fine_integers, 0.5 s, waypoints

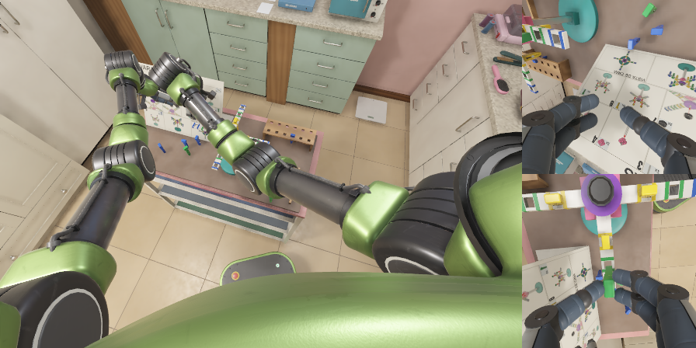R 679 84 315, -2 1 -100, -87 49 2, 8, tips 0 -13 145, 12 12 146, -12 12 146. L 796 191 277, 8 -55 -83, 49 75 -45, 23, tips 0 21 146, 12 -19 147, -12 -19 147. Base. Camera 97 -12 934, 43 -10 -90, -22 -98 0
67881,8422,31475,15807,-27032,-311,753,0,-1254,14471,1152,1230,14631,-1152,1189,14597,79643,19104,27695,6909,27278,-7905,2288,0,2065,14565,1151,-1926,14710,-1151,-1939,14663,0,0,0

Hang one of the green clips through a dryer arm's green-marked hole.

67942,8415,30109,15915,-26950,-305,0,0,-538,14164,1151,604,14398,-1152,589,14397,79647,19118,27702,6907,27277,-7906,2294,0,2072,14561,1152,-1867,14719,-1151,-1950,14658,-4,-7,-2
